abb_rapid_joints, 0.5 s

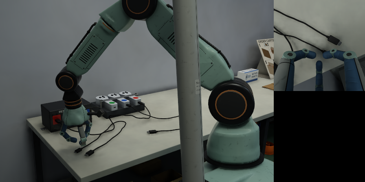R joints -36 33 101 -20 43 -61, 404 268 29, 5 -14 -99, -37 92 -15, 21, tips 0 -18 133, 16 9 133, -16 9 132. Torso joints 258. Base. Camera -528 681 525, 78 -56 -29, -58 -82 1
MoveAbsJ [-36.3,33.4,100.6,-20.0,43.0,-60.8], vmax, fine, tool0;
g_MoveTo 21.0;
Set_thumb [0.0,-18.3,132.7];
Set_index [16.0,9.4,132.5];
Set_middle [-16.5,8.8,132.3];
Set_torso [258.3];
Set_base [0.0,0.0,0.0];

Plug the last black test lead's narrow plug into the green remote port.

MoveAbsJ [-36.1,33.5,101.1,-20.0,42.3,-60.7], vmax, fine, tool0;
g_MoveTo 21.2;
Set_thumb [0.0,-18.4,133.0];
Set_index [15.9,9.3,132.6];
Set_middle [-16.4,8.7,132.3];
